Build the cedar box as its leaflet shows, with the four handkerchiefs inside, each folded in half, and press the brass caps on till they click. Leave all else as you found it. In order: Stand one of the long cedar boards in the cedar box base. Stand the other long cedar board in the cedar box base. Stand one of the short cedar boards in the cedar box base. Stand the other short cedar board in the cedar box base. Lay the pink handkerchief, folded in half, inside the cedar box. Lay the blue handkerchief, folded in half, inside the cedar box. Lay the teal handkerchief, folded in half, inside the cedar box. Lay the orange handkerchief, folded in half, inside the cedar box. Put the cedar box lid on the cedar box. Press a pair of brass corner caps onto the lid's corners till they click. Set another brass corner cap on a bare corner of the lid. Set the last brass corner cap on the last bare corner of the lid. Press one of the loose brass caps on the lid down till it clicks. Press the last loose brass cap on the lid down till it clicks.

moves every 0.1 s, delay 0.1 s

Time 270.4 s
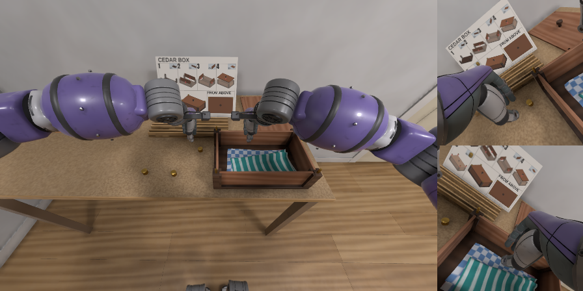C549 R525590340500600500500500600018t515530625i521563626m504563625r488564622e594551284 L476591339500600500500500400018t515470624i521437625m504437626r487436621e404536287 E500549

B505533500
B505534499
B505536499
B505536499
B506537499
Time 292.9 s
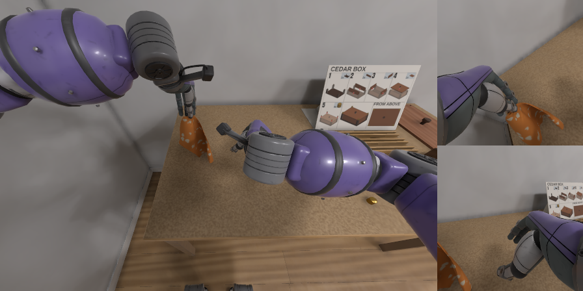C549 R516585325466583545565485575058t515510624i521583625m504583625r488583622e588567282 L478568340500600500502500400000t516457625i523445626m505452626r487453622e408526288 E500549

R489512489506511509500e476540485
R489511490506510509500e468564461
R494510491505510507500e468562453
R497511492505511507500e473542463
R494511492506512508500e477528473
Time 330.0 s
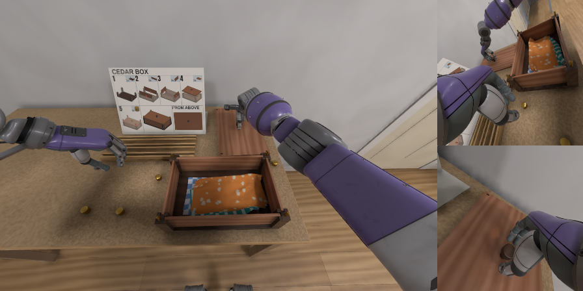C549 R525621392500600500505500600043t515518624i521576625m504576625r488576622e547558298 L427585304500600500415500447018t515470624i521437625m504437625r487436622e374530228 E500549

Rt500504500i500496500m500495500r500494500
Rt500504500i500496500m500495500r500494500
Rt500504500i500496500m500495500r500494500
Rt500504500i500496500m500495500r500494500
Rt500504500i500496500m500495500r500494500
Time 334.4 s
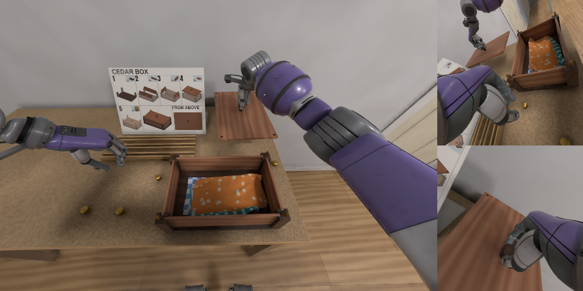C549 R524590388500600500505500600021t515529624i521566625m504565626r488559621e560552299 L427585304500600500415500447018t515470624i521437625m504437625r487436622e374530227 E500549

R495481481500496500500
R495486477500495500500m501491496
R494490476501495500500
R494493475500496499500
R493494474500496499500
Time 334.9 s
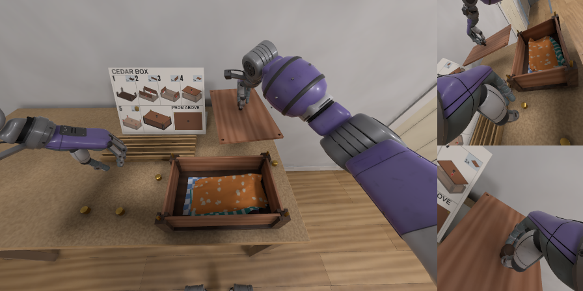C549 R521583375501600501497499600021t515529624i521566625m504565626r488559621e569555296 L427585304500600500415500447018t515470624i521437625m504437625r487436622e374530227 E500549

R493493474500495500500
R493495474500495500500
R493495475500494500500e513503494
R494496476500493500500e513502494
R494496478500490500500e512502494
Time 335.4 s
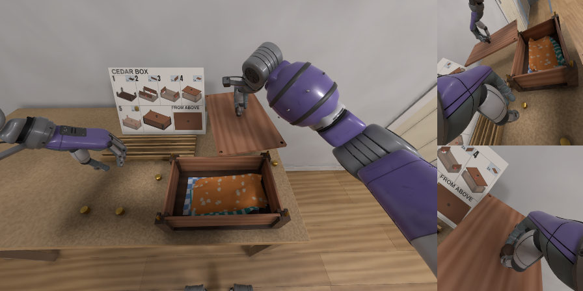C549 R518581363501600502488498599021t517529624i520566625m504564625r488559621e576558292 L427585304500600500415500447018t515470624i521437625m504437625r487436622e374530227 E500549

R494497479500487500500e512502494
R495498480500486500500
R494498480499486500500
R494498480499486500500
R494498480500486500500
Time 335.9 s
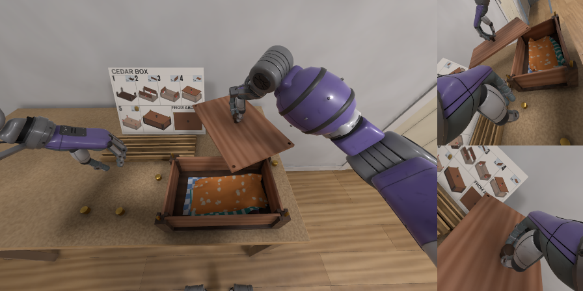C549 R515581351501600502461498592021t515529624i521566625m504564625r488559621e582559289 L427585304500600500415500447018t515470624i521437625m504437625r487436622e374530227 E500549

R494499479500485500500
R494499479500486500500
R494498479499486500500
R494498480499486500500
R495498480500486500500t500521493i500487496
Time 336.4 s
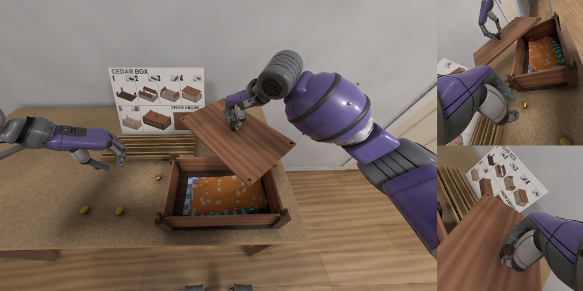C549 R512581341500600502440498580021t515529624i521566625m504565625r488559621e587560286 L427585304500600500415500447018t515470624i521437625m504437625r487436622e374530227 E500549

R495499480500486501500
R494499480500486501500
R494499479500486500500
R494499478500486500500
R494500477499486500500
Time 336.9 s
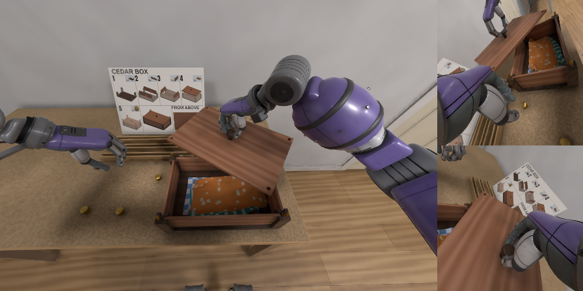C549 R509581329499600503420497560021t514529624i522566625m504565625r488559621e590561283 L427585304500600500415500447018t515470624i521437625m504437625r487436622e374530227 E500549

R494500476499485500500
R494500477500486500500e505498497
R493500477500486500500
R493500477500486500500
R494500478500486500500
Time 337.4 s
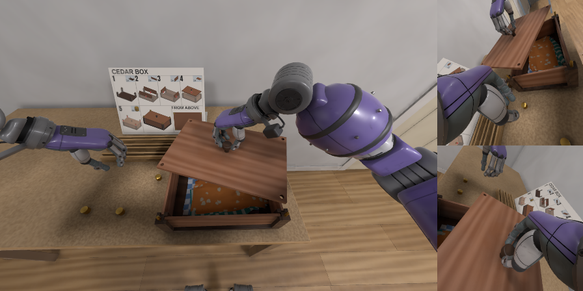C549 R505582317499600502407498537021t514529624i522566625m504565625r488559621e592562282 L427585304500600500415500447018t515470624i521437625m504437625r487436622e374530227 E500549

R495500479500486500500
R495500481499486500500
R496501483499486500500
R496502484500490500500
R496503484500493500500t502521493
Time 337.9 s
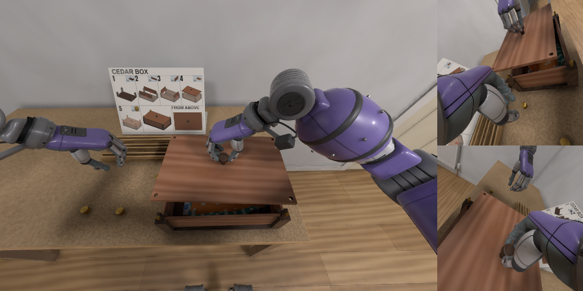C549 R503583308498600502401498516021t514529624i522566625m504565625r488559621e592563281 L427585304500600500415500447018t515470624i521437625m504437625r487436622e374530227 E500549

R497504486500495500500
R497505488500497500500
R498505492499498500500
R499504494499498500500
hold
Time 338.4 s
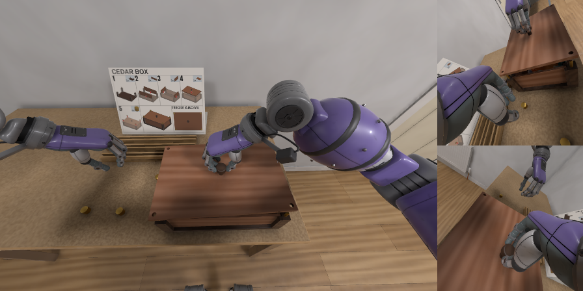C549 R502586302498600501400498510021t514529624i522566625m504565625r488559621e592565280 L427585304500600500415500447018t515470624i521437625m504437625r487436622e374530227 E500549

Rt503521493i499487496
hold
hold
R500499500
R500500500501501500500
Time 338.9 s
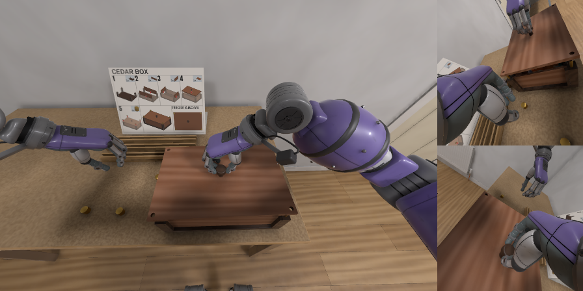C549 R502586302498600501400498510021t515529624i522566625m504565625r488559621e592565280 L427585304500600500415500447018t515470624i521437625m504437625r487436622e374530227 E500549

R501501500
R501502500501501500500
R501502500501502500500
R500502500
R500502500500502500500
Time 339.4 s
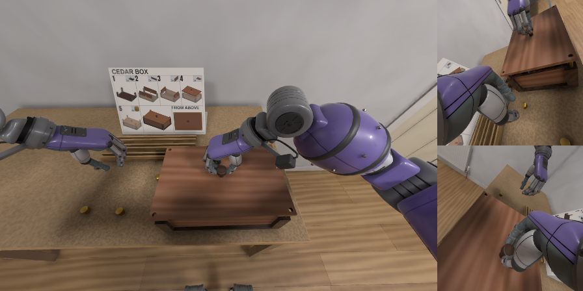C549 R502587302498600503401498512021t515529624i522566625m504565625r488559621e593566279 L427585304500600500415500447018t515470624i521437625m504437625r487436622e374530227 E500549

R501502500
R501501500501501500500
R501500500501501500500
hold
hold
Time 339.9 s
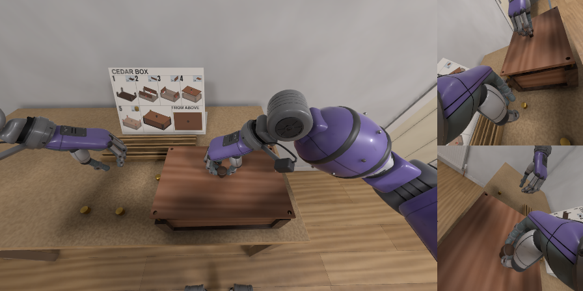C549 R503588302498600504401498514021t515529624i522566625m504565625r488559621e593566278 L427585304500600500415500447018t515470624i521437625m504437625r487436622e374530227 E500549

hold
R499499500
R499500500500499500500
R500500500499499500500
R500500500499498500500
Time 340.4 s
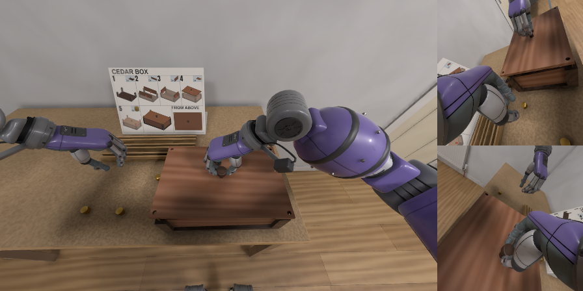C549 R502589302498600503401498513021t515529624i522566625m504565625r488559621e593566278 L427585304500600500415500447018t515470624i521437625m504437625r487436622e374530227 E500549

R500501500
R500501500
R500502500
R500502500
hold
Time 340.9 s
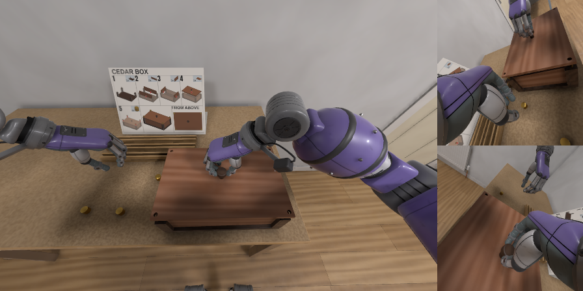C549 R502590302498600503401498512021t515529624i522566625m504565625r488559621e593567278 L427585304500600500415500447018t515470624i521437625m504437625r487436622e374530227 E500549

R500500500
hold
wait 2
R500500499
R500501499
R500502500
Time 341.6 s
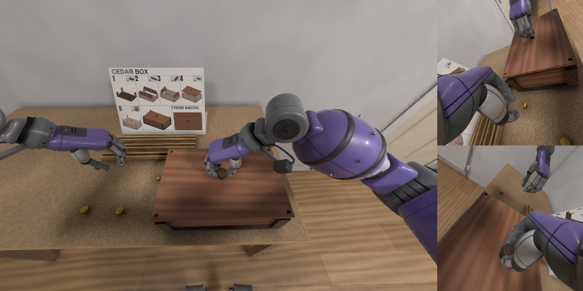C549 R502591302498600503401498512021t515529624i522566625m504565625r488559621e593567277 L427585304500600500415500447018t515470624i521437625m504437625r487436622e374530227 E500549

R500503500
R500504500
R500504500
R500504500
R500504500
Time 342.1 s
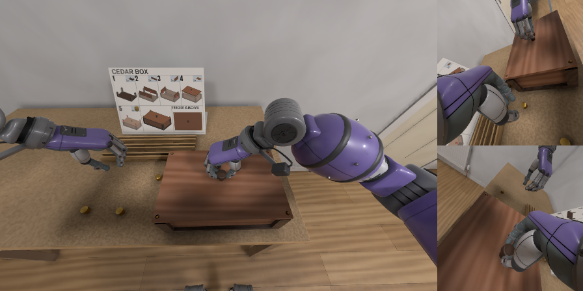C549 R502593302498600503401498512021t515529624i522566625m504565625r488559621e593568276 L427585304500600500415500447018t515470624i521437625m504437625r487436622e374530227 E500549

R500503500
R500503500
R500503499
R500502499
hold
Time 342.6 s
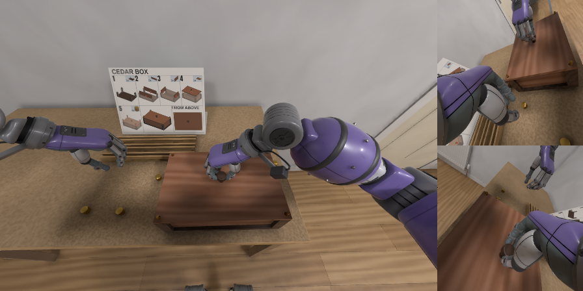C549 R502595302498600503401498512021t515529624i522566625m504565625r488559621e594569276 L427585304500600500415500447018t515470624i521437625m504437625r487436622e374530227 E500549

hold
R500502500t501511497i499493498m500495498
Rt501500500i500499500m500499500
Rt500499500i500501500m500501500r500501500
Rt500499500i500502500m500502500r500502500
Rt500499500i500502500m500503500r500503500 L500500500
Rt500498500i500503500m500503500r500504500
Rt500491500i500508500m500508500r500513500
Rt500491500i500508500m500508500r500514500
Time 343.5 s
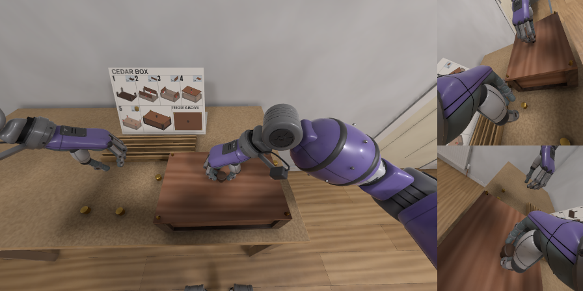C549 R502596302498600503401498512029t515526624i522570625m504569625r488563621e594569275 L427585304500600500415500447018t515470624i521437625m504437625r487436622e374530227 E500549

Ri499505500
hold
hold
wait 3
R500496500 L500500500500499500500t500505500i500494500m500494500r500494500
R500492500 L501500501500498500500t500511500i500489500m500488500r500490500
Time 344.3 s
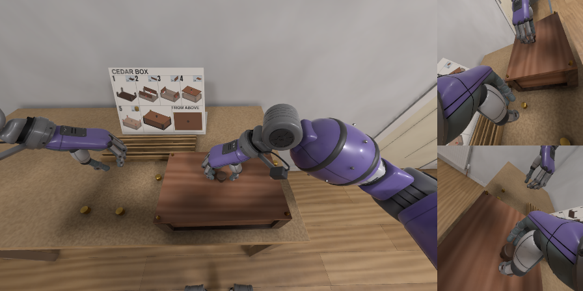C549 R502596302498600503401498512044t515517624i521576625m504576625r488576621e594569276 L427585304500600500415500447018t515470624i521437625m504437625r487436622e374530227 E500549

R500488500 L502500502500496500500t500512500i500488500m500488500r500489500
R501485500 L503500503500494500500t500508500
R502482501 L503501504500493500500
R505480502 L504501504500492500500
R512486506499506500500 L504501505500490500500r500499500
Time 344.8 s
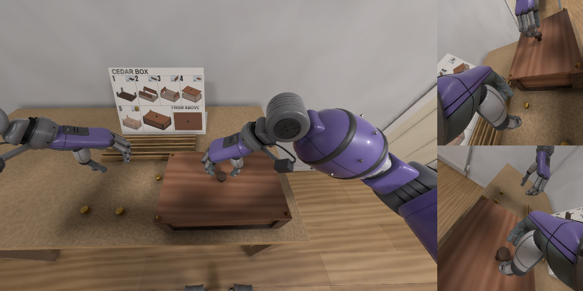C549 R503587303498600503401498512044t515517624i521576625m504576625r488576621e594565278 L428585306500600500422500437043t515483624i521424625m504424625r487424622e374531228 E500549

R520493510499513500500 L504500506500488500500
R525497513499517500500 L505500506500488500500
R527499514499517499500 L505501506500488500500
R528499515500517499500 L505502506501488500500
R529499515500517500500 L505503506501488500500
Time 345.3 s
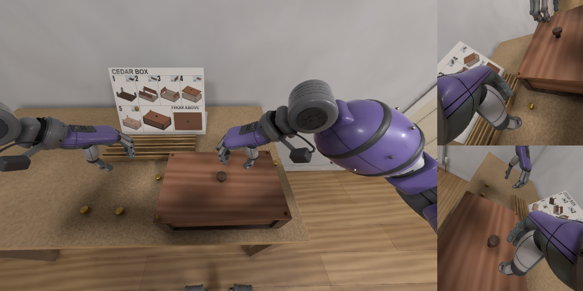C549 R516584309499600502408499539044t515517624i521576625m504576625r488576621e603562272 L431586309500600500438500422044t515483624i521424625m504424625r487423622e374531229 E500549

R529499515500517500500 L506504505500488500500
R529499515499517500500 L506505505500489500500
R528499515499517500500 L506506506500489500500
R528500515499517499500 L506508506500488500500
R527500514500517499500e512490488 L507509506500488500500
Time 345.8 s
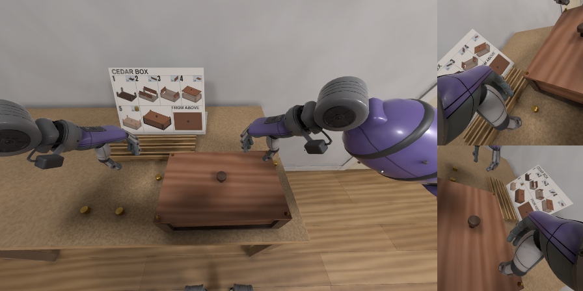C549 R530584317499600500423499564044t515517624i521576625m504576625r488576621e610558264 L434588312500600500454500411044t515483624i521424625m504424625r487423622e375532234 E500549

R525502513500517500500 L507510506500488500500
R524505514500517500500 L508512506500488500500
R524508515500516500500 L508514506500488500500e504502518
R523511515500516500500 L508515506500488500500
R522514515500517499500 L508514506500488500500
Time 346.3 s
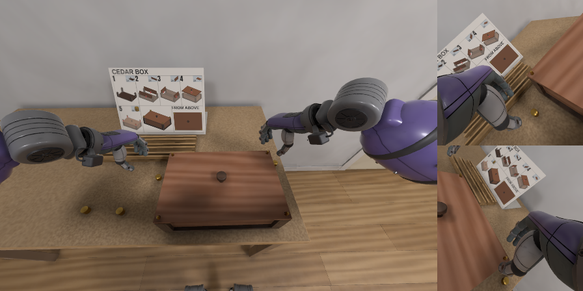C549 R544587325500600500446500584044t515517624i521576625m504576625r488576621e615556258 L438595316500600500475500403044t515483624i521424625m504424625r487423622e377534243 E500549

R520517515500517499500 L507516504500488500500
R519517516500517500500 L506515504500488500500
R518518515500517500500 L505517503500491500500
R518519514501517500500 L505519503500495500500
R515522511500514500500 L503521502
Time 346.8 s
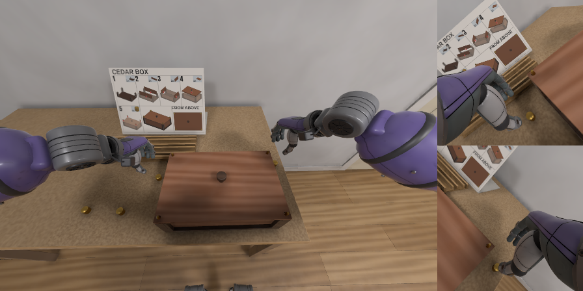C549 R554596333500600500475500597044t515517624i521576625m504576625r488576621e614559257 L441603318500600500494500400044t515483624i521424625m504424625r487423622e379538251 E500549

R511524509500511499500 L502522501
R506527505 L500522500
R502531502 L500523500
R501533500 L500523500
R500532500 L500522500e504506506
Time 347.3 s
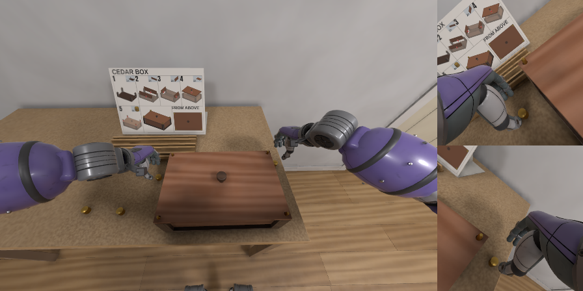C549 R558610336500600500488500599044t515517624i521576625m504576625r488576621e612565255 L442615318500600500494500400044t515483624i521424625m504424625r487423622e381543253 E500549

R500528500 L500519500
R500525500 L500517500
R500521500 L499515499
R500517500 L500512500
R500513499 L500509500
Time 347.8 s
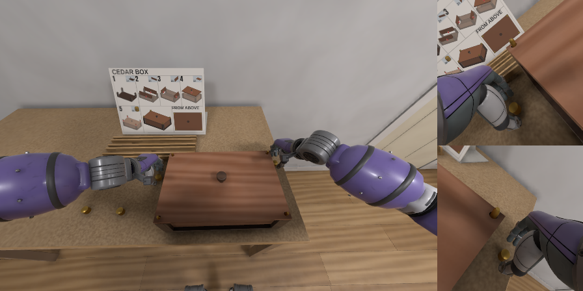C549 R558624336500600500488500599044t515517624i521576625m504576625r488576621e609570254 L442625318500600500495500400044t515483624i521424625m504424625r487423622e382546255 E500549

R500509500 L500506500
R500505500 L500503500
hold
hold
Rt500504500i500497500m500497500r500498500 L500500500t500497500i500503500m500503500r500503500
Rt500506500i500495500m500495500r500496500 Lt500494500i500505500m500505500r500505500
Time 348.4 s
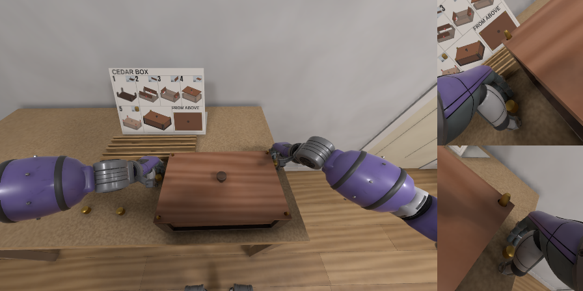C549 R558627336500600500488500599044t515517624i521576625m504576625r488576621e609571254 L442627318500600500494500400044t515483624i521424625m504424625r487423622e383547255 E500549

Ri500495500m500495500 Lm500505500r500505500
Rt500505500i500495500m500495500r500496500 Lt500495500i500505500m500505500r500505500
Rt500504500i500495500m500495500r500496500 Lt500496500i500505500m500505500r500505500
Rt500504500i500495500m500495500r500496500 Lt500496500i500505500m500505500r500505500
Rt500504500i500495500m500495500r500496500 Lt500495500i500505500m500505500r500505500
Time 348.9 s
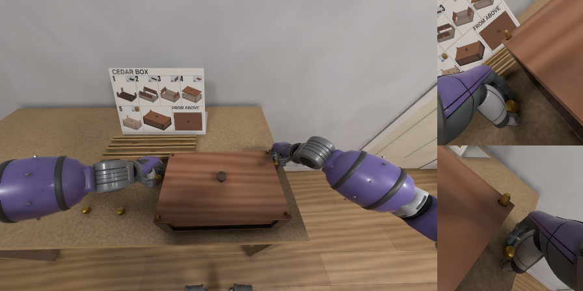C549 R558627336500600500488500599028t515525624i521568625m504568625r488570621e609571254 L442627318500600500494500400028t515475625i521432625m504432625r487431622e383547255 E500549

Rt500504500i500495500m500495500r500496500 Lt500495500i500505500m500505500r500505500
Rt500504500i500495500m500495500r500496500 Lt500495500i500505500m500505500r500505500
Rt500504500i500495500m500494500r500496500 Lt500495500i500505500m500505500r500505500
Rt500504500i500495500m500494500r500496500 Lt500499500i500505500m500506500r500505500
Rt500501500i500498500m500499500r500496500 Lt500493498i500503499m500502499r500505500
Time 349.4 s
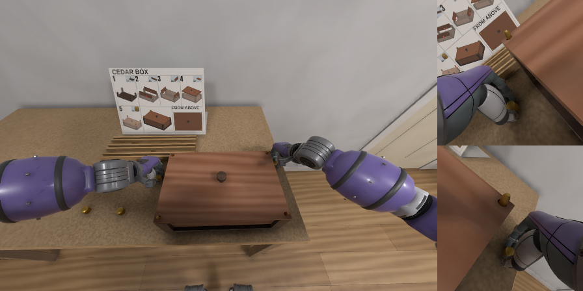C549 R558627336500600500488500599016t515530625i521561626m504561626r488563621e609571254 L442627318500600500494500400016t515470625i521439626m504439626r487439622e383547255 E500549

Rt501513496i500494498m501497498r500492500 Lt502481494i499508497m500504498
Rt502524491i500489495m501494496 Lt503470488i499513494m500506496
Rt503527489i499486494m501492496 Lt503470487i499516493m501509495
Rt501520493i499488496m500492497 Lt502475490i499517494m501511495r500502500
Ri499488496 Lt501482493i499514495m501509496
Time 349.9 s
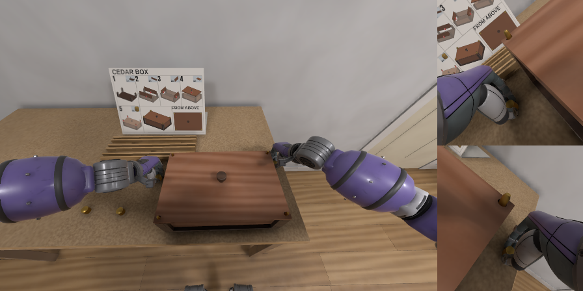C549 R558627336500600500488500599012t516534624i521560625m504561626r488555621e609571254 L442627318500600500495500400012t516465623i521439625m504438625r487444622e383547255 E500549

Rm500491496
hold
Lt501481493
hold
hold
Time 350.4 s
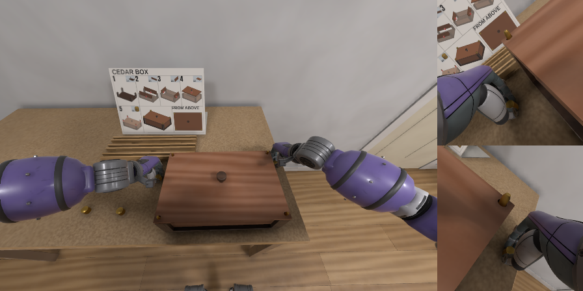C549 R558627336500600500488500599012t515533624i521560625m503561626r488555621e609571254 L442627318500600500495500400012t515466624i521439625m504439625r487445622e383547255 E500549

R500498500 L500498500
R500495500 L500495500
R500492500e504494502 L500492500
R500490500 L500489500
R500487500 L500486500
R500485500 L500484500
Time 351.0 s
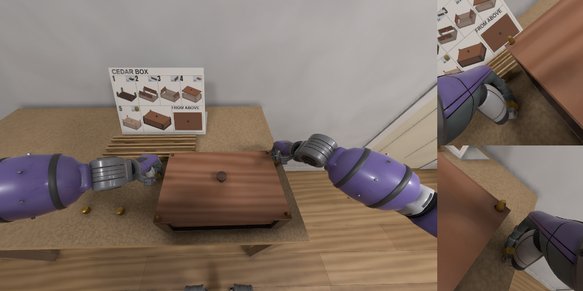C549 R558623336500600500488500599012t515533624i521560625m503561626r488555621e610568254 L442623318500600500494500400012t515466624i521439625m504439625r487445622e382545254 E500549

R500482500 L500481500
R501480501 L500479499
R500479500 L500478499
R500479500 L500479500e498490498
R500478500 L500478500e498489498
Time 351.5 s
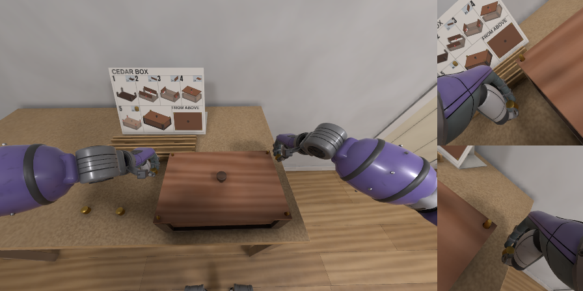C549 R558613336500600500488500599012t515533624i521560625m503561626r488555621e612565255 L442612318500600500495500400012t515466624i521439625m504439625r487445622e380540252 E500549

R500480500 L500479500t500481493
R500479500 L500478500
R500479500 L500478500
R500479500 L500478500
R499479500 L500478500
